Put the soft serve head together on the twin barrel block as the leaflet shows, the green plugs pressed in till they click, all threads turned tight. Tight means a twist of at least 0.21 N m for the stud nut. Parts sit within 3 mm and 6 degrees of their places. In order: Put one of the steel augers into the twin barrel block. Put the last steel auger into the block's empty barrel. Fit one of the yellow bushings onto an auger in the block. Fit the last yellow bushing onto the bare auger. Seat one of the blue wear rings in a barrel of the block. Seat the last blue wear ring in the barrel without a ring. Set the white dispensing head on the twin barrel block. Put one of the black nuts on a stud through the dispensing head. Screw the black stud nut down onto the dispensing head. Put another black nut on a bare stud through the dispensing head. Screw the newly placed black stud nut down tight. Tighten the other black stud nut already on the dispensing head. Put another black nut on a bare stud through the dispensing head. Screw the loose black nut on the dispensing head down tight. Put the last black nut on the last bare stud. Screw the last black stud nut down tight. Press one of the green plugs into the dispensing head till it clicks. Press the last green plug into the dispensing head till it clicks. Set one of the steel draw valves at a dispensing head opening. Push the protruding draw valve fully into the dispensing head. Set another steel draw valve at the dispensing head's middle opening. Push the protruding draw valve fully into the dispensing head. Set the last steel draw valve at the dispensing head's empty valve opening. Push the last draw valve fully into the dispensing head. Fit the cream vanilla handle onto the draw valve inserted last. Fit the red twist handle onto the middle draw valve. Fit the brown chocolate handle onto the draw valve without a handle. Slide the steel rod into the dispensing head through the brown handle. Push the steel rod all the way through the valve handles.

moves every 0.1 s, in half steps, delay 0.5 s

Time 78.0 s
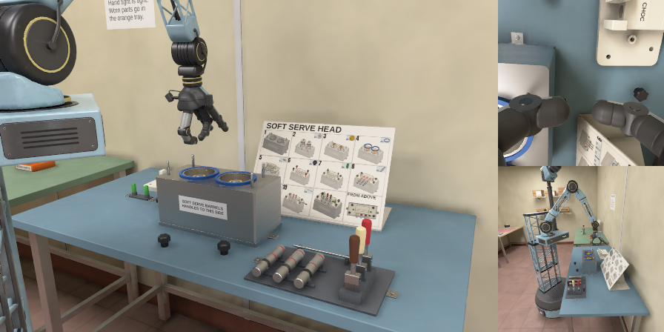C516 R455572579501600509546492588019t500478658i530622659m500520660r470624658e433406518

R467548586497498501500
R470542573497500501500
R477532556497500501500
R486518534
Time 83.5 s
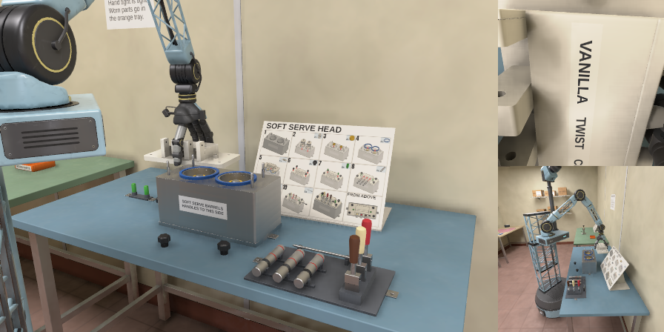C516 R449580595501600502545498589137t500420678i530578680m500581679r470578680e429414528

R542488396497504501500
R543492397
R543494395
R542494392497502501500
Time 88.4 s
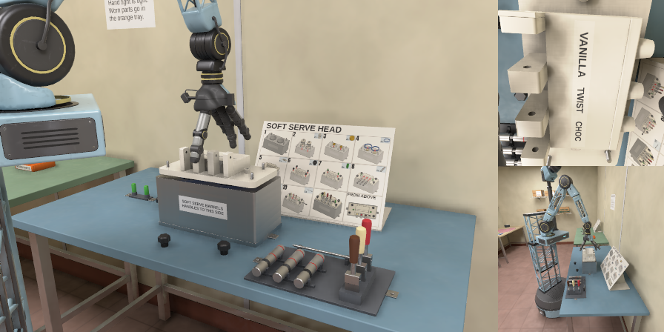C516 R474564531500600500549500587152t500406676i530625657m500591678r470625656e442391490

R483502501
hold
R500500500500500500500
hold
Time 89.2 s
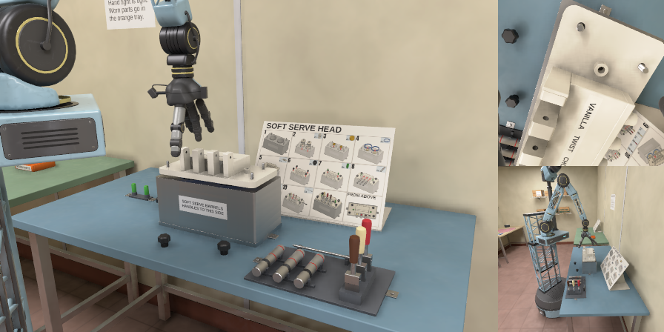C516 R455562536500600501520499598152t500407676i530625657m500591678r470625656e434388490

R511500502 B496500505
R513500501500502500500 B495500507
R519500500 B493500509
R523500500500502500500 B491500510
R526498500500502500500 B490500511
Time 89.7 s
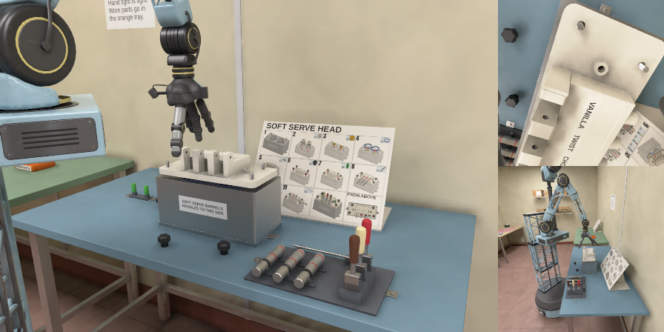C516 R456562536500600501520499598152t500407676i530625657m500591678r470625656e434388490

R533498500500504500500 B490500513
R539500498500504500500 B489500514
R542500498501506498500 B487500516
R544500497501506498500 B486500517
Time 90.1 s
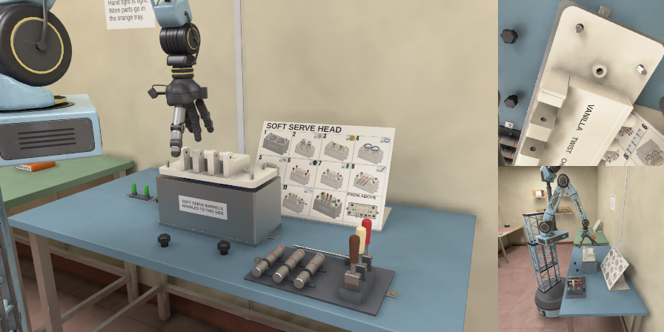C516 R455562536500600501519499598152t500407676i530625657m500591678r470625656e432389490

R547498497500506500500 B485500518
R552500497500506500500 B484500518
R554500496500506500500 B484500519
R554500496500508500500 B484500520
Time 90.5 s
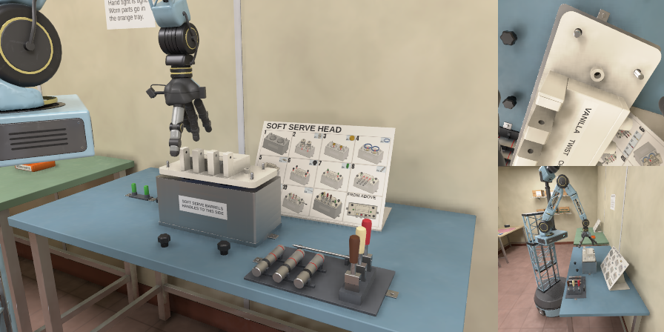C516 R454562537500600501518499598152t500407676i530625657m500591678r470625656e429390489

R559500497500508500500 B483500521
R560500495501508498500 B482500521
R559498492501508498500 B482500521
R561498493500508500500 B482500521
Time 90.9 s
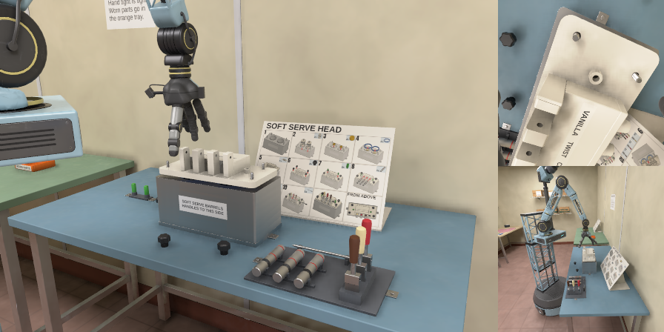C516 R453562538500600501517499598152t500407676i530625657m500591678r470625656e426391488

R563500494500508500500 B482500522
R563500494500508500500 B482500522
R561500493501508498500 B483500521
R563500494501508498500 B483500520
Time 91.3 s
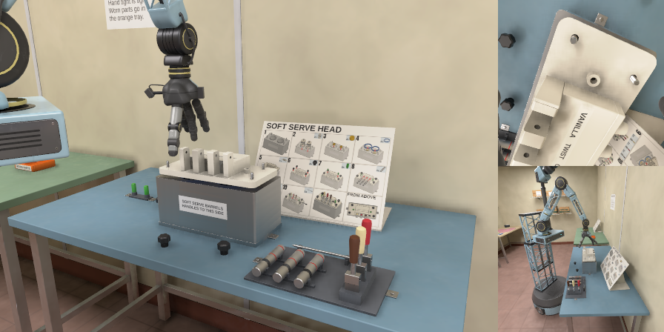C516 R452562539500600502517498598152t500407676i530625657m500591678r470625656e422393487

R562500492500508500500 B483500520
R557500491500508500500 B484500519
R555500492500508500500 B485500518
R554500494500508500500 B486500517
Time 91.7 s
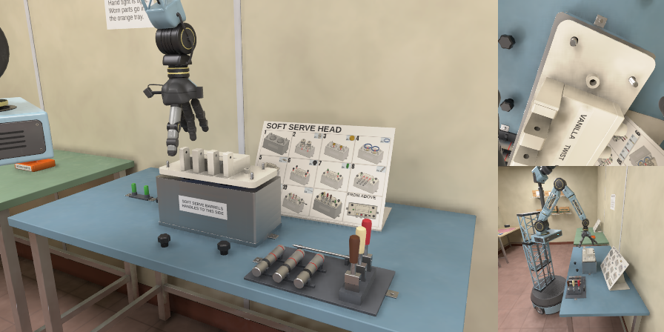C516 R451562539500600502517499599152t500407676i530625657m500591678r470625656e418395485

R552500492500506500500 B486500516
R548498492501506498500 B487500515
R546500491501506498500 B488500513
R540500492500506500500 B490500512
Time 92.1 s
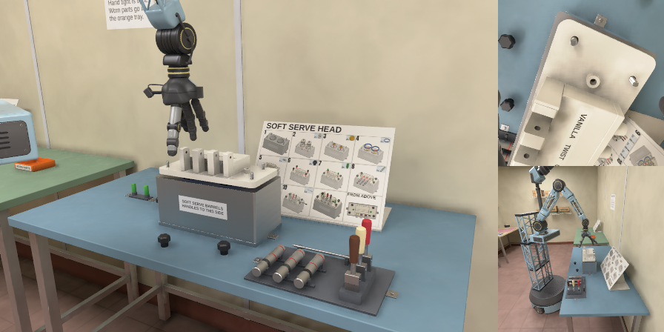C516 R452562539500600502517498598152t500407676i530625657m500591678r470625656e415397483

R539500491498506499500 B491500511
R533500492498506499500 B493500509
R528500494 B494500507
R526500493500504500500 B495500505
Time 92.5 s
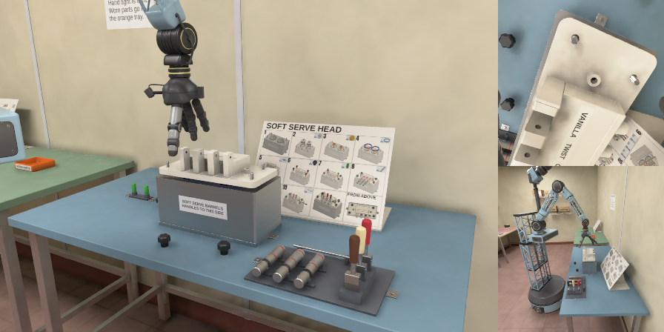C516 R452562538500600502518498598152t500407676i530625657m500591678r470625656e413399482

R521500489 B496500504
R514500492
R509500494500502500500
R508500495
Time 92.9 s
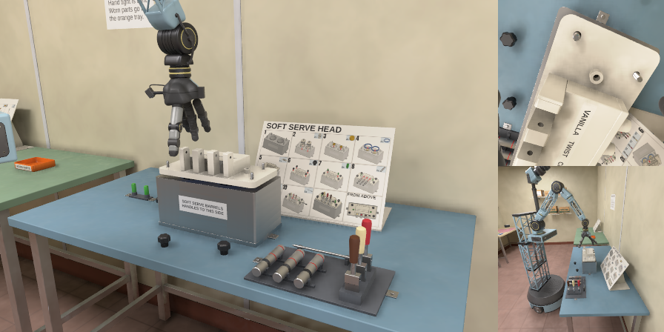C516 R453562538500600501519499598152t500407676i530625657m500591678r470625656e411400481

R505500496
hold
hold
hold
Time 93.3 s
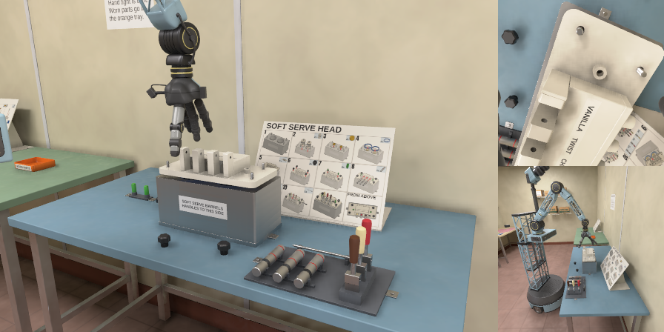C516 R455562536500600501519499598152t500407676i530625657m500591678r470625656e412401480

R493492484500488500500t500501500m500499500
R487482468503476499500t500504500m500495500
R483476459503468499500t500507500m500492500
R483478459502468501500t500509500m500491500
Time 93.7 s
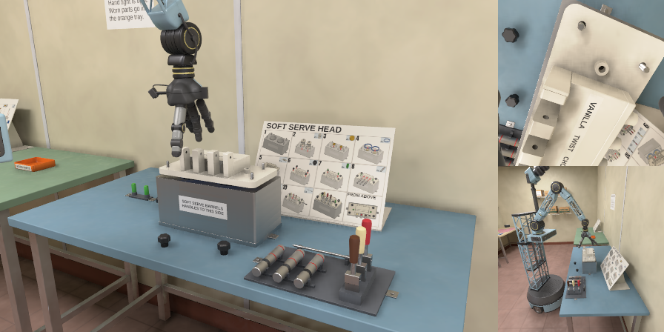C516 R456562536500600501520499598152t500407676i530625657m500591678r470625656e412401480

R484480462502470501500t500510499m500490500
R485482460502470501500t500509499m500490500
R485480460502470501500t500508500m500490500
R484484462502470501500t500507500m500490500
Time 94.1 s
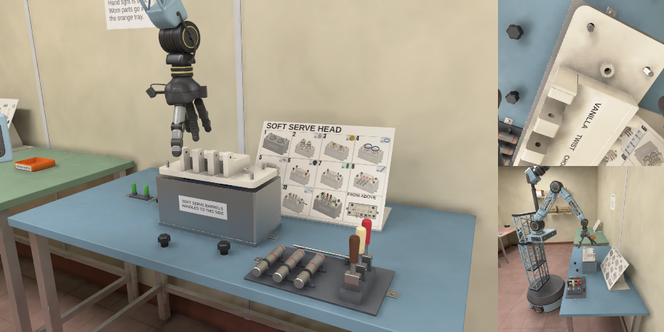C516 R454559532500600502509498600152t500410676i530625657m500587678r470625656e411397474

R485498464502472501500t500507500m500489500
R487512464500474500500t500507500m500489500
R489528469500476500500t500507500m500489500
R488536474501478503500t500508500m500489500
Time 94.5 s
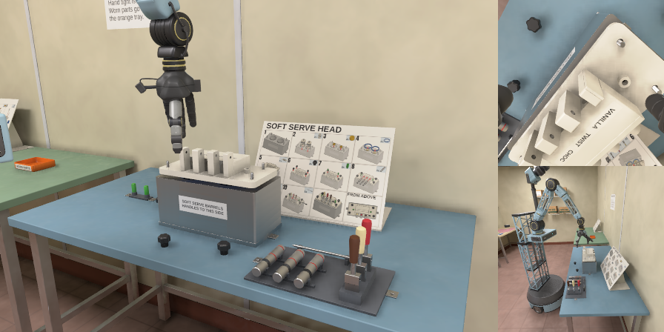C516 R451555523500600504486496599128t500422676i530625657m500574678r470625656e411392465

R490540475501480503500t500509500m500489500
R492540476502482501500t500509500m500489500
R491542478500482500500t500509499m500489500
R489540476500482500500t500509499m500495500
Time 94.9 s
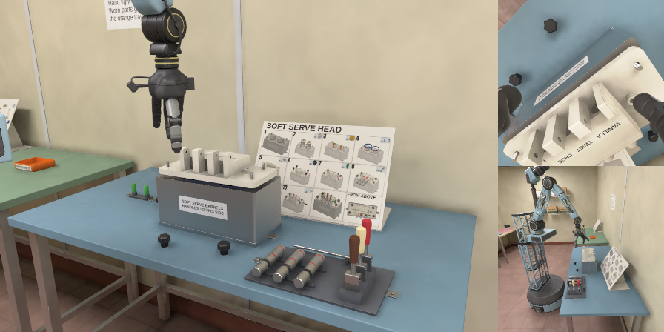C516 R448556516499600504466496594107t500430676i530625657m500560678r470625656e412391460

R490542475502482501500t500509500m500495500
R492540476502482501500t500509500
R492540476502482501500t500510500m500497500
R491542478500484500500t500501500
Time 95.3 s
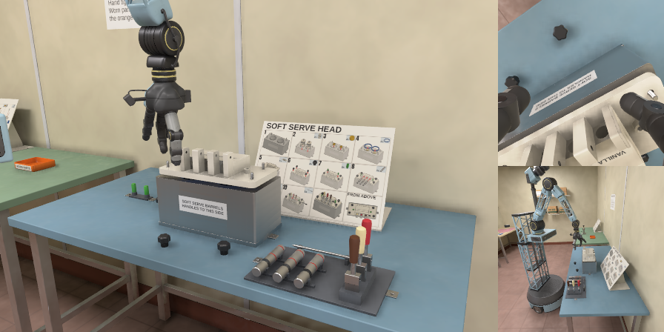C516 R446564511497600505453494588084t500439676i530625657m500547678r470625656e418394460

R492542479500486500500t500506499i500498501m500487497r500497503
R493544481500486500500t500501500i500500499m500499500r500500501
R494544487503490499500t500505500i500501499
R496546491502494501500t500505500
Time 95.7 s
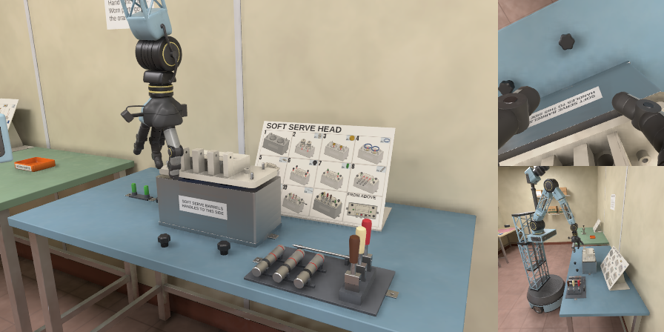C516 R444573506496600505442494581068t500449676i530625657m500541678r470625656e425399461

R497546493500496500500t500504500
R499548494500496500500
R496548495500494500500
R499548494
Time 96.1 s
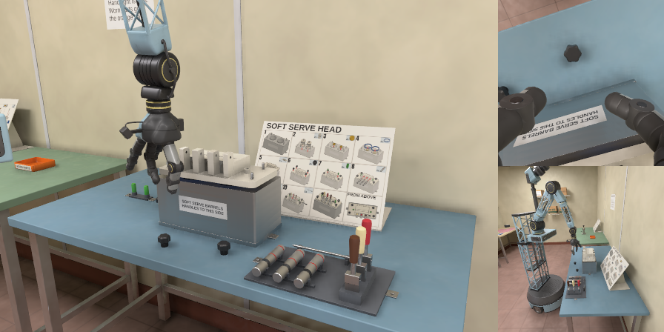C516 R442582502495600505434493574058t500454676i530623658m500535677r470625657e431404465

R499546494501496498500
R498540496
R498524499
R501508498
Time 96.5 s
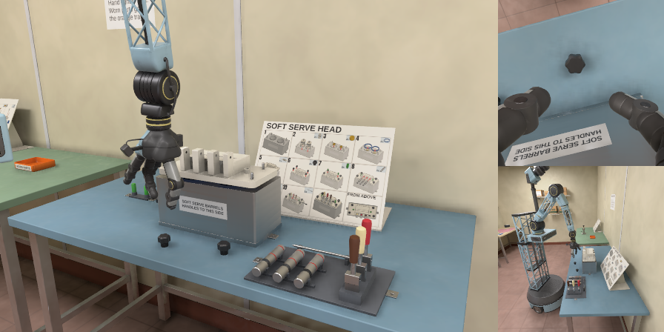C516 R442592501495600505431492572058t500458676i530625657m500539678r470624658e436412470

hold
hold
R497524501t500502500m500498500
R497548501t500505500m500495500
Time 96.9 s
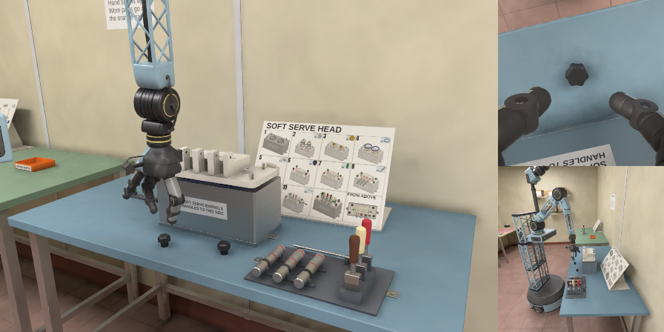C516 R441601500495600505429492570058t500458676i530625657m500539678r470624658e439418476

R497556501t500508500m500491500
R499546502t500510500m500489500
R498540499t500512500m500489500
R500536500t500512500m500489500
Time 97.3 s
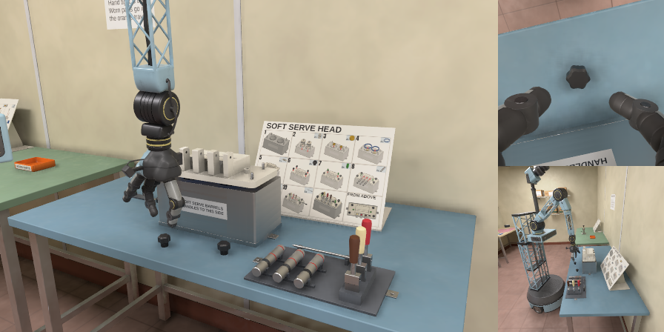C516 R441601500495600506429492570058t500458676i530625657m500539678r470624658e439418476

R500524500t500512500m500489500
R500508500t500505500m500494500
Rt500501499i500499501m500495498
Rt500504498i500495504m500490496r500498502
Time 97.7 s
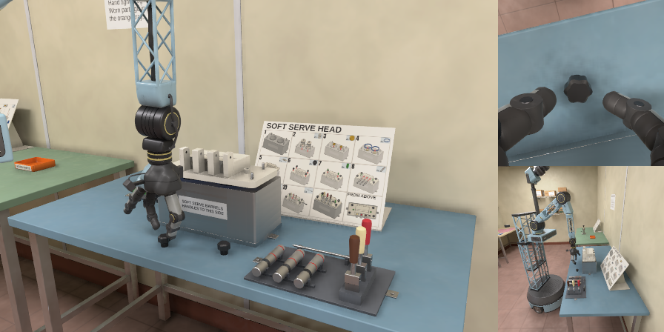C516 R441612500495600506429492570039t500466676i530625657m500529678r470624658e443429483

Rt500507497i500493506m500487494r500493506
Ri500492506m500488495r500490508
Rt500509497i500492506m500487495r500490507
Ri500492506m500487496r500492506
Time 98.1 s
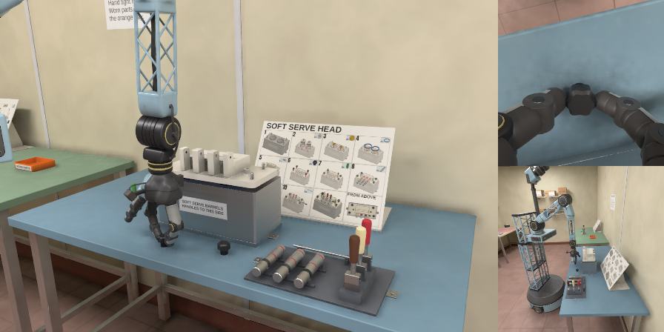C516 R441616500495600506429493570026t500474677i530625657m500523680r470624658e444432485

R500488500i500492505r500492505
R500468500i500492505r500492505
R500448500i500492505
R501438503i500492505r500494503
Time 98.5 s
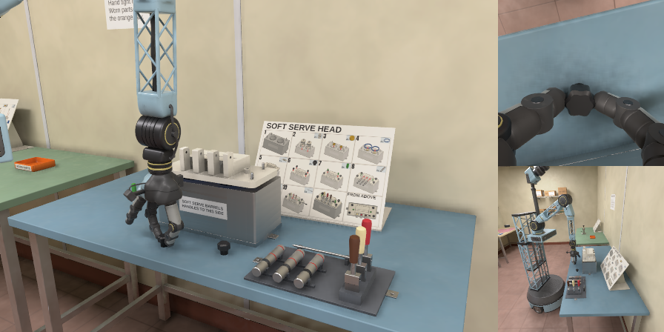C516 R441616500495600506429493570025t500473676i530617663m500522678r470616665e444432485

R500428504i500492505r500495503
R499414509499502502500i500494503r500495503
R500400512499504502500
R499396513499506502500
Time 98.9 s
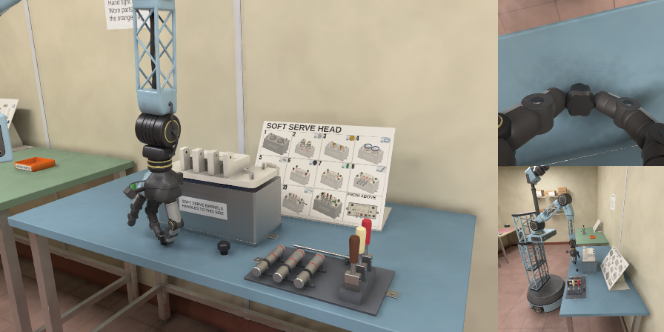C516 R441612500495600506429493570025t500474676i530607670m500522678r470606671e442426482

R500398519500508500500i500498501e442426445
R500402531500510500500e439434454
R497410550499516502500
R499426570499524502500
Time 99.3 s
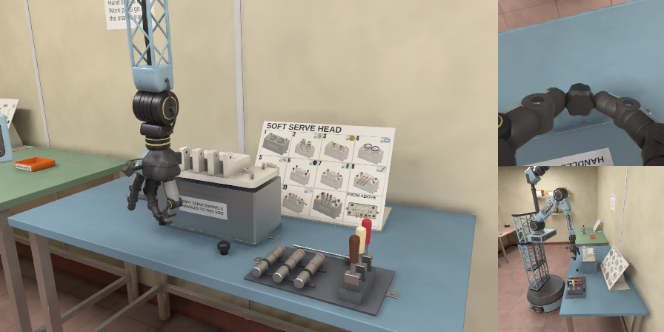C516 R441595501495600506430493571025t500474676i530598675m500522678r470600675e435411471

R498438586500528500500
R496446592498532499500
R496460592498532499500
R496484589500532500500
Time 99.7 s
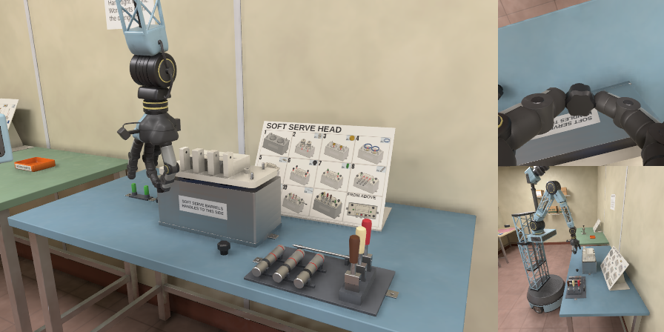C516 R440575506496600506435493575025t500474676i530596676m500522678r470599675e423398462

R496508578500526500500
R499522558500520500500
R499522532500512500500
R501514513
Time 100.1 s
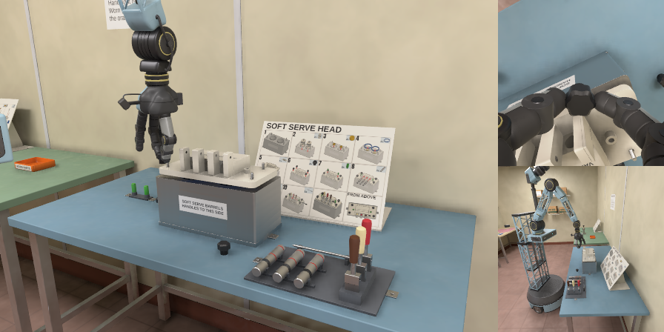C516 R440562523498600506452494588025t500474676i530595676m500522678r470599675e413394467

hold
hold
hold
R500512500501498498500
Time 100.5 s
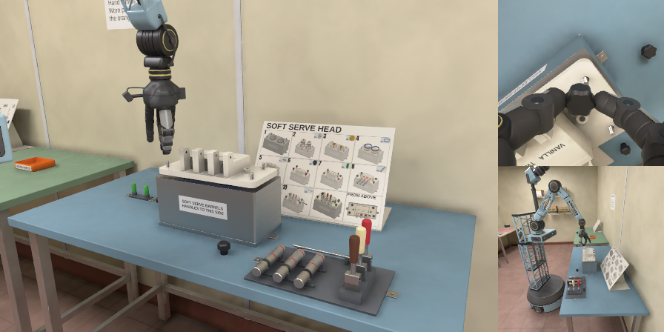C516 R439564538498600505468495595025t500474676i530596676m500522678r470599675e412399477

R500524500
R500530500
R501526498
R499520497501504498500
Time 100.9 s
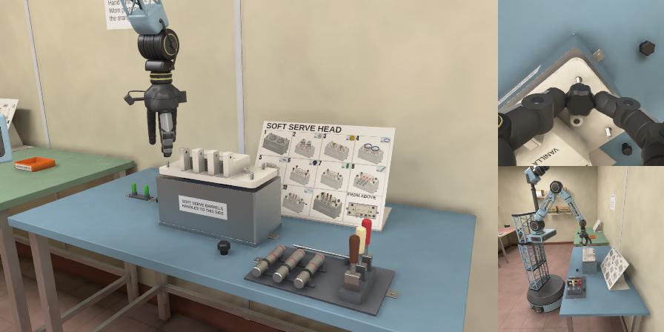C516 R439565539498600505469494595025t500474676i530596676m500522678r470599675e412399477

R500514500501510498500
R500506500500524500500
R500502500500538500500
R500502500500552500500
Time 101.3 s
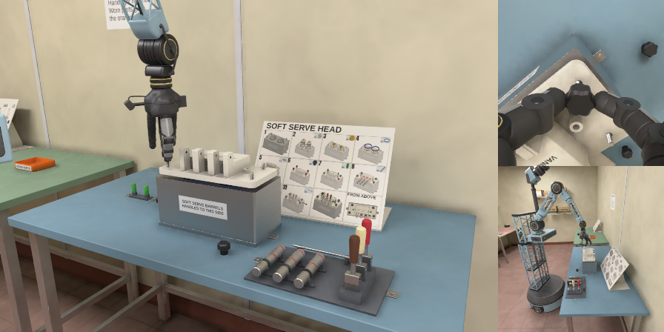C516 R439569539499600506468494595025t500474676i530596676m500522678r470599675e413401480

R500502500500560500500
R500502500500564500500
R500502500500562500500
R500502500500556500500
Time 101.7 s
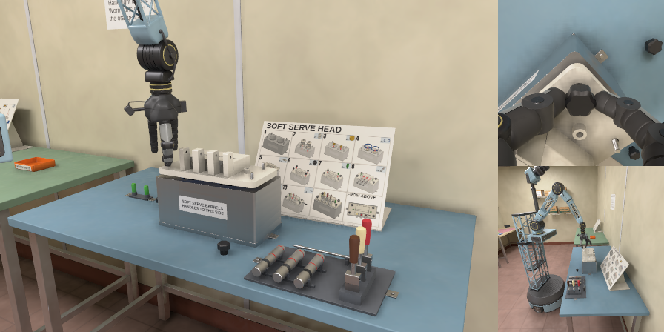C516 R439571538500600506480494598025t500474675i530595676m500522678r470599675e412403483

R500502500500546500500
R500496500500530500500
R500492500498516499500
R500492500
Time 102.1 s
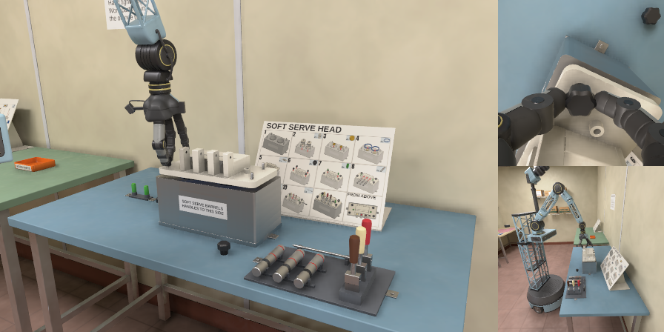C516 R439571538502600506522494597025t500474675i530595676m500522678r470599675e405402487

R500494500500502500500
hold
hold
Rt500506499i500499500m500490497
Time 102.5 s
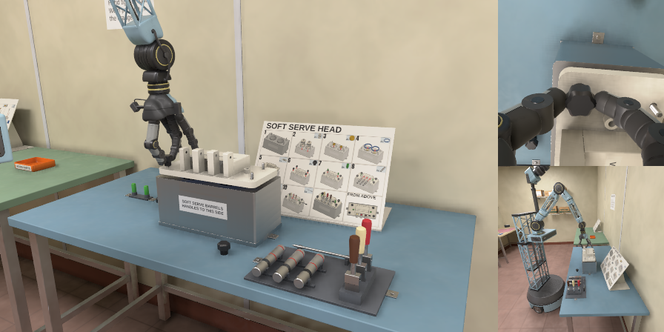C516 R439571538503600505548494587025t500474676i530595676m500522678r470599675e401402490

R500496500500502500500t500502499m500497499
R500498500t500500499i500501500m500501500
R500500500500500500500t500499500i500501500
Rm500501500
